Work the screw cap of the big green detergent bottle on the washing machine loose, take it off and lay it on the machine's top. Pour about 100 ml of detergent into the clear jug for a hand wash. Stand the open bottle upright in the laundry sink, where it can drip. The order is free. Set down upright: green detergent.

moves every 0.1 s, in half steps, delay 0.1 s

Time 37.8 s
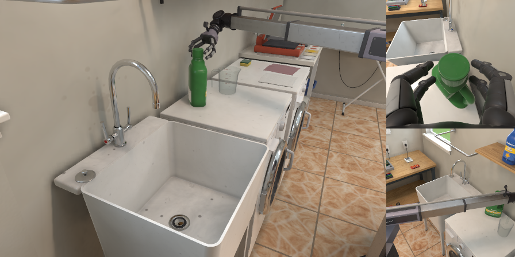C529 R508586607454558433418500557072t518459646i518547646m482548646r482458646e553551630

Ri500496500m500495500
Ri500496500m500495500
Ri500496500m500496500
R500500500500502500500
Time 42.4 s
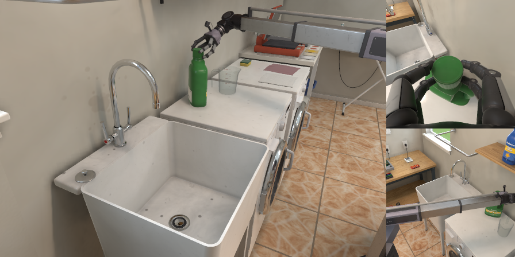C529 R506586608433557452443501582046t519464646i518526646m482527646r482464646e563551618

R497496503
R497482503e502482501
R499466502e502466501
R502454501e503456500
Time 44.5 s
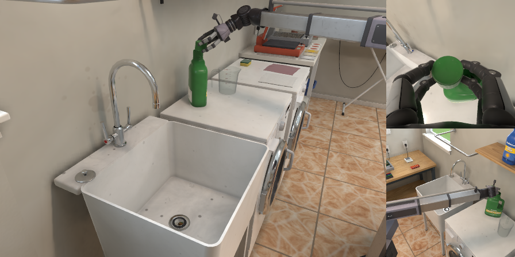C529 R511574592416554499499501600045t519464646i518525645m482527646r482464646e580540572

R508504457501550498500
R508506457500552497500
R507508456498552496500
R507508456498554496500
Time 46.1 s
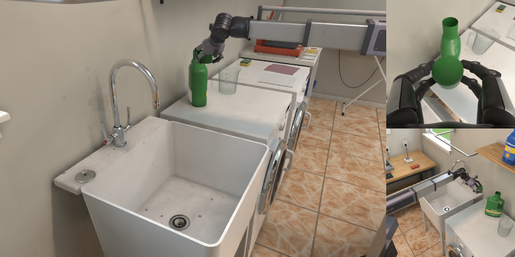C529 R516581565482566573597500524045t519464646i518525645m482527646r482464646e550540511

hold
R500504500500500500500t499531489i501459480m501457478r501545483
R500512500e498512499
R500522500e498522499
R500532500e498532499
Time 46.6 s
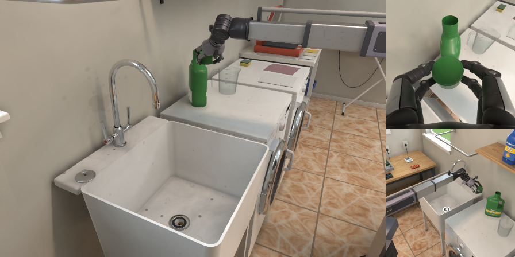C529 R516583565482566573597500524045t518465646i518525645m482527646r482464646e550543510

R500540500i501459480m501457478r501545483e500540500
R500548500i501459480m501457478r501545483e499544502
R500554500i501459480m501457478r501545483e497544503
R500560500i501459480m501457478r501545483e498546506
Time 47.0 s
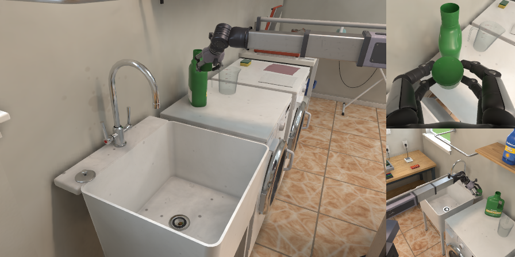C529 R516593565482567572597500524045t518465646i518525645m482527646r482464646e550552511

R500556500i501459480m501457478r501545483e497546503
R500552500i501459480m501456478r501545483e499546502
R500552500i501459480m501456478r501545483e499544502
R500552500i501459481m501457478r501545483e499544502
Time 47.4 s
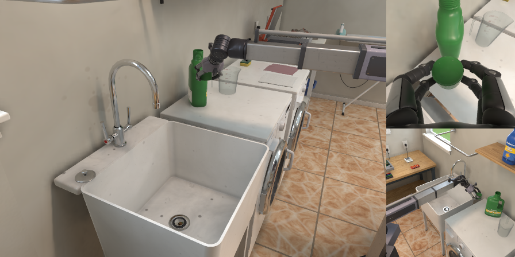C529 R516603565483568572597500524045t518465646i518525645m482527646r482464646e550562511

R500552500i501459481m501456478r501545483e499546502
R500552500i501459481m501456478r501545483e498546499
R500552500i501459481m501456478r501545483e498544499
R500552500i501459481m501456478r501545483e498546499
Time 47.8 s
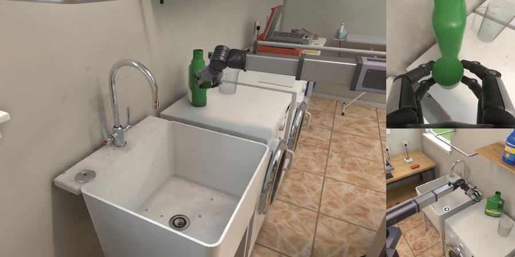C529 R516613565483568572597500524045t518465646i518525645m482527646r482464646e550572511

R500550500i501459481m501456478r501545483e500544500
R500552500i501459481m501456478r501545483e498546499
R500554500i501459481m501456478r501545483e499546502
R500552500i501459481m501456478r501545483e499544502
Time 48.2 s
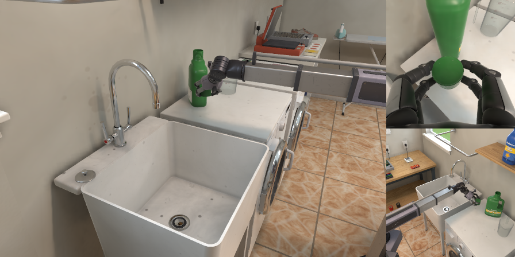C529 R516623565483568572597500524045t518465646i518525645m482527646r482464646e550582511

R500552500i501459481m501456478r501545483e499546502
R500552500i501459481m501456478r501545483e498544499
R498550499i501459481m501456478r501545483e498544499
R500550500i501459481m501456478r501545483e498544499
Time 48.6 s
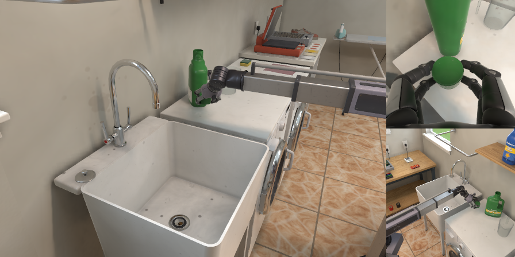C529 R516633565483568572597500524045t518465646i518525645m482527646r482464646e550592511

R500552500i501459481m501456478r501545483e500544500
R500552500i501459481m501456478r501545483e499546502
R500548500i501459481m501456478r501545483e498546499
R500540500i501459481m501456478r501545483e501544496
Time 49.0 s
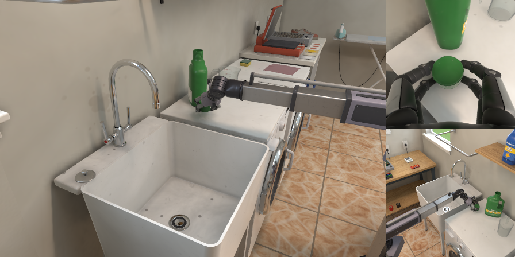C529 R516643565482567572597500524045t518465646i518525645m482527646r482464646e550602511

R500530500i501459481m501456478r501545483e501534496
R500518500i501459481m501456478r501545483e500518497
Rt500531490i500459479m500457478r500544483
hold
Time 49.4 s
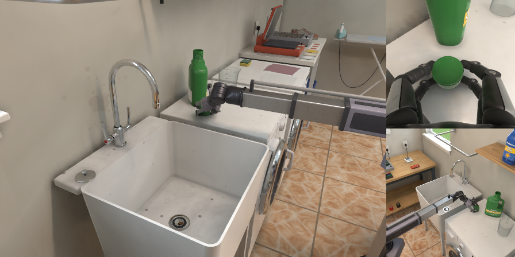C529 R516646565482565574597500524045t519465646i518525645m482527646r482464646e550607510

hold
R500508500t500516497i500477493m500476493r500524495
R500508497t499500500i500499500m500500501r500501500
Rt500499500i500501500m500501500r500499500
Rt500499499i500501500m500502500r500499500
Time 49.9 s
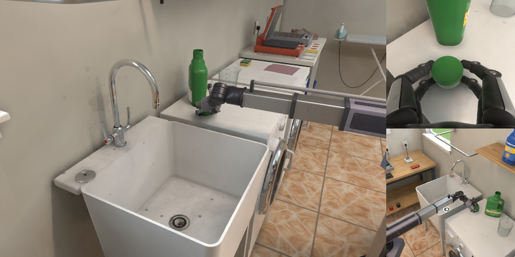C529 R516646565482565574597500524049t519462646i518527646m482527646r482462645e550607510

Rt500499500i500502500m500503501r500499501
Rt500499500i500502500m500504501r500498501
Rt499493500i500514500m500516501r500491501
Rt499485500i500520501m500526501r500483501
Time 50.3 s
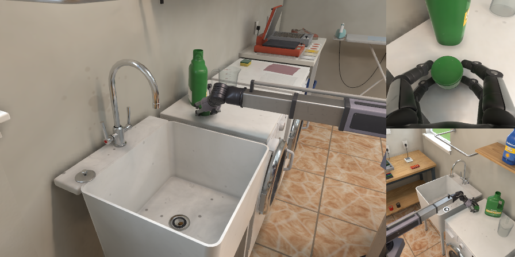C529 R516646565482565574597500524055t519459646i518530646m482528645r482461645e550607510

Rt500483501i500524501m500537500r500474501
Rt500483500i500522500m500545497r500465499
Rt500485500i500519499m500548493r500459495
Rt500491500i500512500m500539491r500461493
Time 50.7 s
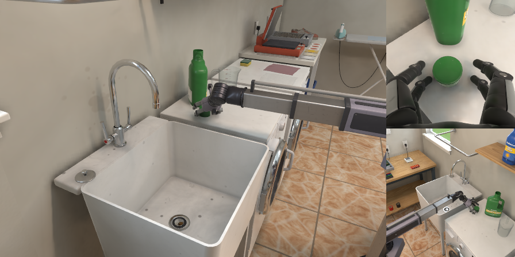C529 R517646565482565573597501524098t518441647i518555647m482560646r482450647e551607510

Rt500497500m500506499r500463491
Ri500502500m500486505
R502494501t500502500m500478508r500496498
R500488500m500478506r500513505e497488500
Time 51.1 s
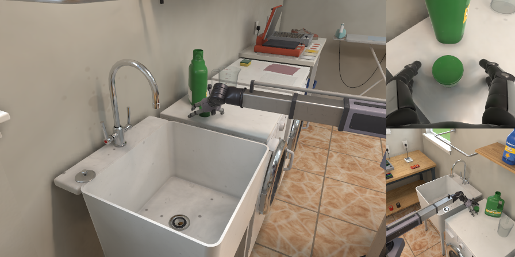C529 R517647565482566573597500524112t518435647i518564647m482575643r482412639e550607510

R497478500m500481505r500521507e498476499
R499464502m500490502r500521506e500464500
R500452500m500501500e501458498
R500444500m500505499e502454494
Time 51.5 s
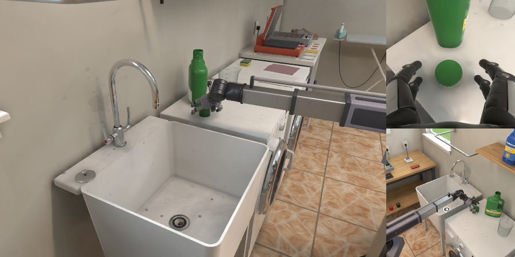C529 R516640565482566573597500524112t518436647i518564647m482559648r482434646e550600510

R500442500e502454494
R502444501r500501500e501454496
R500448500e501454498
R500446500e501454498
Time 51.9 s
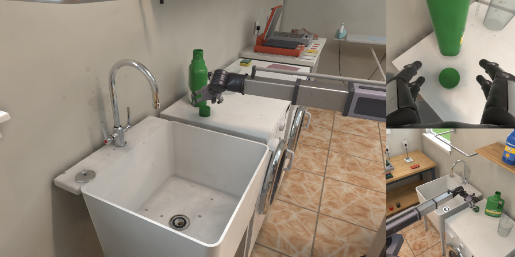C529 R516631565482565574597500524112t518436647i518564647m482563647r482436646e550592509

R500448500e501454498
R500450500e500454500
R500450500e500456500
R500446500e501454498
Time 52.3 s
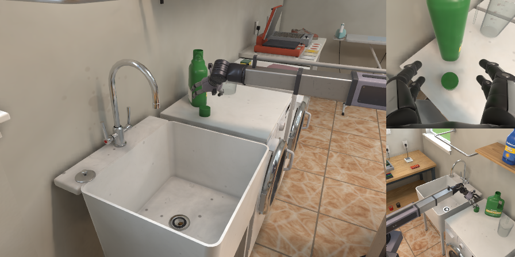C529 R516620565482565574597500524112t518436647i518564647m482563647r482436646e550580510

R500448500e501454498
R500448500e500454500
R500448500e500454500
R500450500e500456500
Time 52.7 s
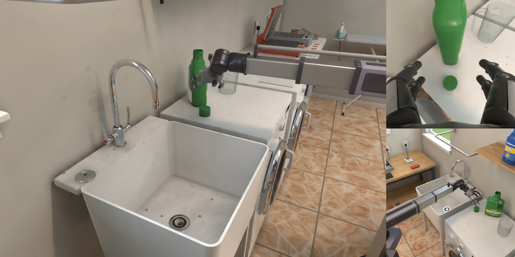C529 R516610565482565574597500524112t518436647i518564647m482563647r482436646e550570509

R500458500e499454504
R502470501e499464504
R502484501e499482502
hold
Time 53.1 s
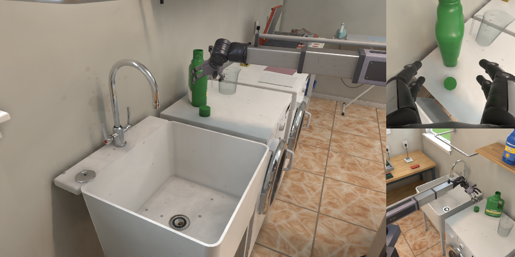C529 R517603565482566573597500524112t518436647i518564647m482563647r482436646e550562510

hold
R490502518500504500500t500504500i500497500m500497500r500504500
R482500537500506500500t500504501i500494501m500494501r500506501
R475504557498508499500t500513501i500481502m500481502r500519502
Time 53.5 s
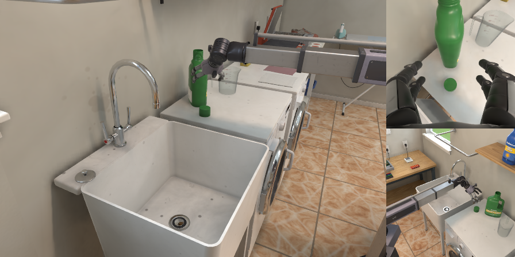C529 R515603569484566573598500522106t518439647i518561647m482561647r482439647e547562513

R472506566497510500500t500500501i500498500m500498500r500503500
R474506570496508499500t500508501i500487501m500488501r500513501
R477508573496504499500t500495499i500508499m500509499r500492499
R480512572493500499500m500507499
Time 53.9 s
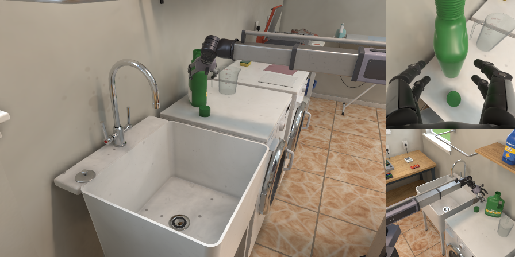C529 R509605583488569572599500516089t518445648i518551648m482551648r482449648e539562528

R485514569490500499500
R489514559490500499500
R495512549491500498500i500502499
R497510537493500499500
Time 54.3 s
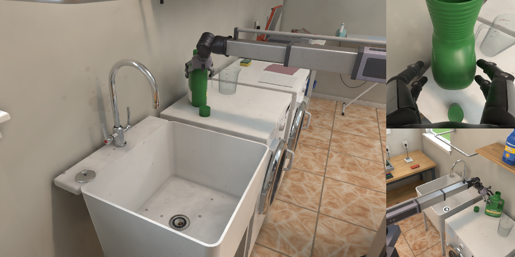C529 R507608596489574567599500516103t518440647i518559647m482560647r482441647e535562542

R497508531493500499500
R498508527
R499506520496500499500
R499502510
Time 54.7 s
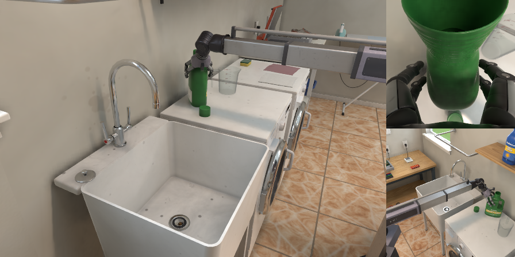C529 R507609602490576564599500516104t518440647i518560646m482560647r482441647e534563549

hold
R500500500
hold
Rt500504500i500497500m500498500r500502500
Rt500506500i500495500m500496500r500504500
Ri500495500
Ri500494500m500496500r500504500
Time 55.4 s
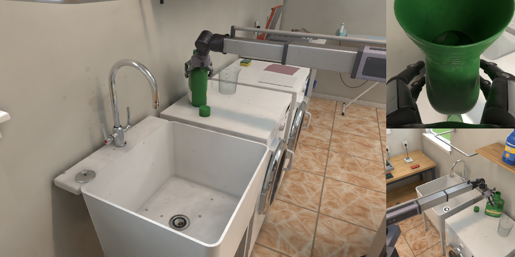C529 R507609602490576564599500516097t518445647i518557646m482557647r482443647e534562550

Ri500494500m500496500r500504500
Rt500501500i500494501m500496500r500504500
Rt500502500i500494501m500496500r500504500
Rt500503500i500495500m500496500r500504500
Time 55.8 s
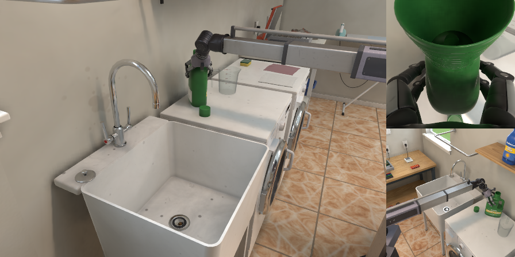C529 R507609602490576564599500516089t518446647i518551646m482554647r482447647e534562550

Rt500503500i500501500m500501500r500504500
Rt500503500m500501500r500504500
Rt500503500r500504500
Rt500503500r500504500
Rt500503500r500504500
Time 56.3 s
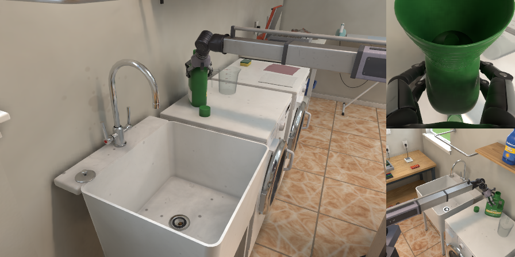C529 R506609602490576564599500516082t518453647i518551647m482554647r482453647e534562550

Rt500503500r500499500
Rr500499500
Ri500501500
Rt500501500
Rt500501500
hold
Ri500494500m500494500r500506500
Rt500511499i500478499m500477500r500522498
Rt500524496i500461494m500460495r500539492
Rt500531493i500451488m500450489r500549486
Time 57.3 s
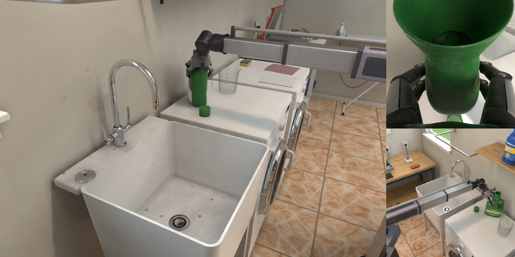C529 R507609602490576564599500516073t518458647i518547647m482550647r482454647e534562550

Rr500550486
hold
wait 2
R500492500e501492498
R500480500e501480498
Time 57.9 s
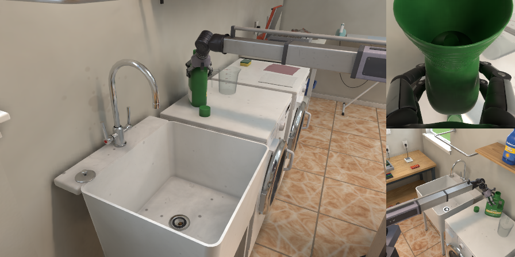C529 R507609602490577564599500516072t518459646i518547647m482550647r482454647e534562550

R500472500e501474498
R503476497e501482498
R504482495
hold
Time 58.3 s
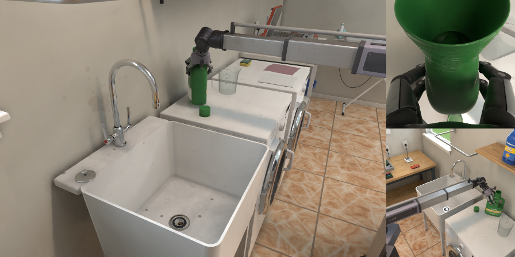C529 R506606602490577563599500516072t518459646i518547647m482550647r482454647e534558550

hold
hold
R507494498502496507500
R513494500501494517500
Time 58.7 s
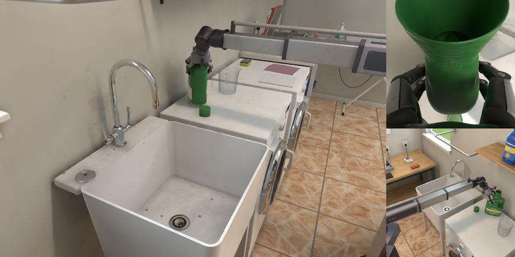C529 R506605602489577563599500517072t518459646i518547647m482550647r482454647e535558550

R519492503498492524500
R523490504497492529500
R521486503497490529500
R524482502495488530500
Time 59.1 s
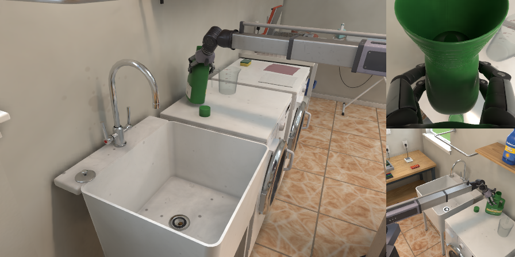C529 R509605603473575560596518522072t518459646i518547647m482550647r482454647e549558552

R524480502494488532500
R524478502494488532500
R526476504492490530500
R527472502492490530500
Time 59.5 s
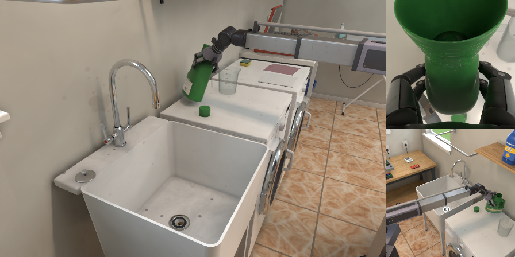C529 R513602604453570553588538529072t518459646i518547647m482550647r482455647e564558557

R527470502491488532500
R527466502490488533500
R529464503488488532500
R530462505488488532500
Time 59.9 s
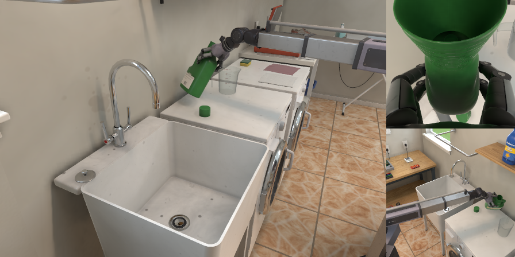C529 R518597605435563544576556532072t518459646i518547647m482551647r482455647e578558562

R529460509488488532500
R528458516487488534500
R526456522485486532500
R526454528485486532500
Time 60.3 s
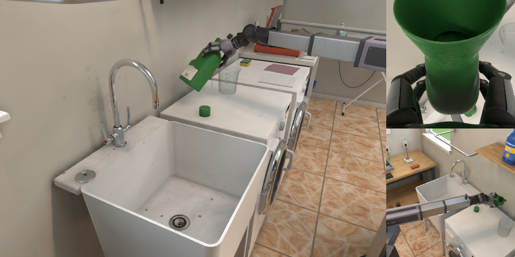C529 R523590608421553532561572532072t518459647i518548647m482551647r482455647e590558571

R525450535484488534500i500452487m500449488r500547485
R526448538483488533500m500450489r500547486
R525446542481486534500
R523446544481486531500
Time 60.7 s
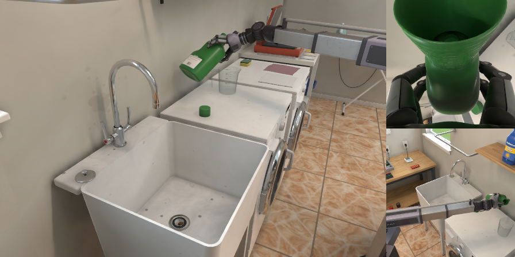C529 R528583615411540519545585529072t518460647i518548647m482552647r482456647e599558586

R520450541484488528500
R516456530485490524500
R510468513490494518500
hold
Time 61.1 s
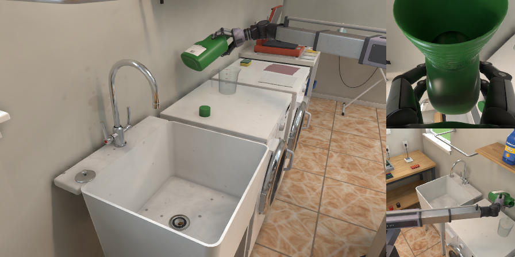C529 R531576623405530508531592524072t518460647i518549647m482552646r482456647e604558597

hold
hold
R501484498e504508501
R501492498e506514502
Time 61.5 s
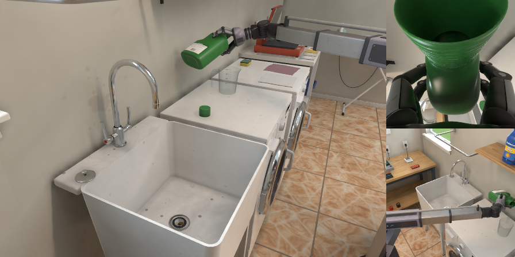C529 R531576623405529508530592524072t518460647i518549647m482552646r482456647e604558597

R501506498e506528502
R504520498e504536501
R504534498e503542503
R504540498e503546503
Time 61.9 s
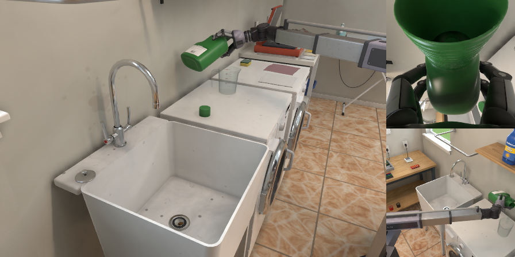C529 R531581623405529508530592524072t518460647i518549647m482552646r482456647e604565597

R501536498494500510500e503544503
R501532498e503546503
R503532497e504544501
R503534497497500513500e504544501
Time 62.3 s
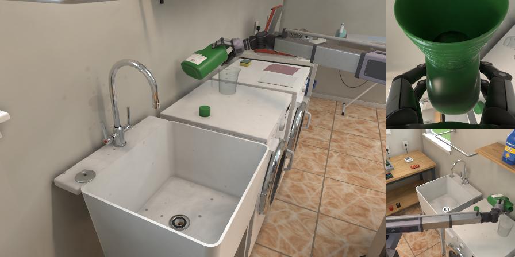C529 R531592623405529508530592523072t518461647i518549647m482552646r482457647e604575597

R503532497495500515500e504544501
R501524498e504546501
R503510500495500515500e504530501
Re504512501
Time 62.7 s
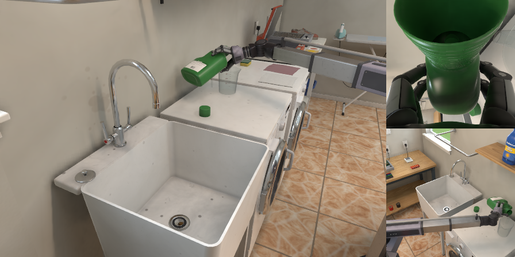C529 R531601623404528508529593523072t518461647i518549647m482552646r482457647e604584597

R504484498494500510500
R503480497e500492500
Re500492500
Re500490500
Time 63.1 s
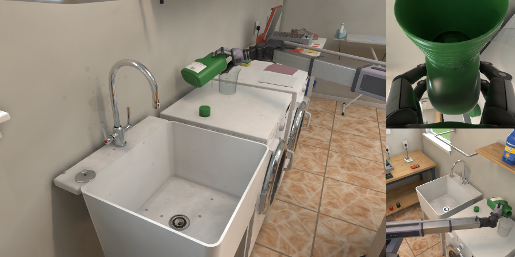C529 R531601623404526508527594522072t518461647i518549647m482552646r482457647e604585598

Re500490500
Re500490500
R503478497494500510500e502488501
R503468497490498515500e502488504
